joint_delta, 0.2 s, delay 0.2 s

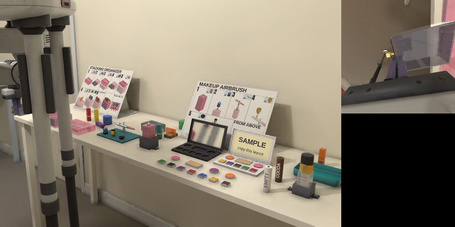R joints -96 89 93 133 92 89 97, 546 170 918, 0 -1 -100, 71 -70 1, 3. Torso joints 678. Base. Camera -1147 -452 1364, 96 -8 -27, -8 -100 1

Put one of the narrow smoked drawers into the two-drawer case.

R517502496473496500510498 B500500500
